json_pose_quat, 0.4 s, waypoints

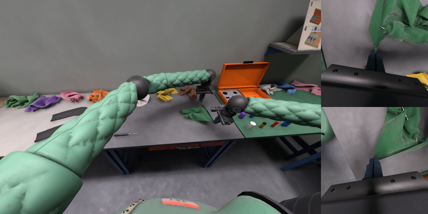R 547 -413 877, 23 8 -97, 97 0 23, 2. L 777 -399 875, 0 0 -100, 1 100 0, 2. Base. Head -5 44. Camera 144 -16 1442, 71 -6 -70, -9 -100 -1
{"right": {"position": [0.547, -0.413, 0.877], "rotation": [0.054, 0.700, 0.704, 0.111], "gripper": 0.002}, "left": {"position": [0.777, -0.399, 0.875], "rotation": [0.001, -0.003, -1.000, 0.002], "gripper": 0.002}, "base": [0.000, 0.000, 0.000], "head": [-0.088, 0.767]}

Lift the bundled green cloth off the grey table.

{"right": {"position": [0.547, -0.433, 0.866], "rotation": [0.048, 0.701, 0.705, 0.099], "gripper": 0.000}, "left": {"position": [0.775, -0.418, 0.866], "rotation": [0.000, -0.003, -1.000, 0.002], "gripper": 0.000}}
